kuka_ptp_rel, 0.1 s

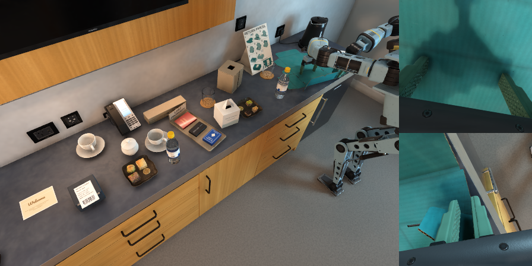R joints 111 15 -108 102 72 -74 12, 443 -23 28, 12 -3 -99, -98 16 -12, 17. L joints 105 16 -97 62 88 -79 -143, 588 117 16, -9 1 -100, -17 -98 0, 100. Torso joints 397. Base. Camera -323 1529 1082, 56 -32 -76, -49 -87 0

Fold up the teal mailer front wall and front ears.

R: PTP_REL {A1 -0.56, A2 -2.08, A3 1.05, A4 -3.84, A5 3.45, A6 -0.39, A7 -2.60}
R: GRIP(56.4)
L: PTP_REL {A1 -0.02, A2 -0.06, A3 -0.01, A4 -0.08, A5 0.00, A6 0.00, A7 -0.02}
